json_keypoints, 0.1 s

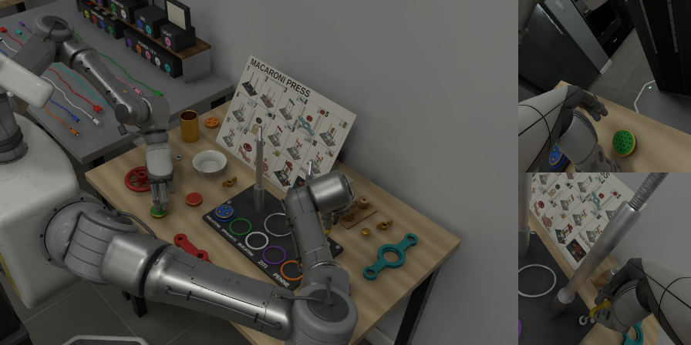R 632 -308 881, 0 0 -100, 92 38 0, 5, tips 16 38 134, 26 59 135, 6 60 136, -11 47 60. L 401 97 828, 0 -1 -100, 48 88 -1, 78, tips 11 -4 134, 26 -98 135, 7 -98 135, -11 -44 71. Base. Camera -134 -847 1869, 52 53 -67, 73 -68 2
{"right": {"points": [632.6, -308.6, 1000.7, 620.4, -313.1, 880.7, 644.0, -303.3, 880.7], "thumb": [16.5, 38.0, 134.2], "index": [25.7, 59.3, 135.1], "middle": [5.9, 60.1, 136.1], "ring": [-10.7, 46.9, 60.1]}, "left": {"points": [401.1, 98.3, 947.8, 424.7, 140.2, 827.5, 377.8, 54.7, 828.1], "thumb": [11.0, -4.0, 133.7], "index": [25.8, -97.7, 135.2], "middle": [6.7, -97.7, 135.1], "ring": [-10.7, -43.7, 71.3]}, "base": [0.0, 0.0, 0.000]}

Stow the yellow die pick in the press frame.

{"right": {"points": [632.8, -308.7, 1000.6, 623.2, -312.1, 880.6, 641.6, -304.5, 880.6], "thumb": [16.0, 58.0, 126.1], "index": [23.5, 49.7, 131.2], "middle": [5.6, 48.1, 130.1], "ring": [-10.7, 46.3, 60.3]}, "left": {"points": [394.7, 101.5, 932.7, 419.3, 142.9, 812.4, 369.9, 58.8, 812.9], "thumb": [11.0, -3.9, 133.7], "index": [26.1, -97.6, 135.7], "middle": [6.7, -97.5, 135.2], "ring": [-10.7, -43.5, 71.1]}}
